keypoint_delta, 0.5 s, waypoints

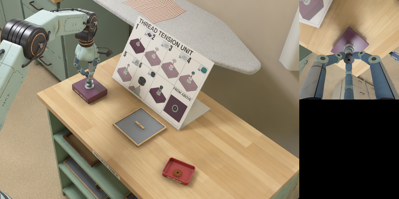R -200 1028 1257, 0 100 1, -63 1 -78, 22, tips 0 -18 146, 15 9 146, -18 9 146. Camera 1136, 3 68 73, 100 -5 0

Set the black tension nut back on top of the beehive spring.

R499507500494500485506499516t500507497i490494495m512493494
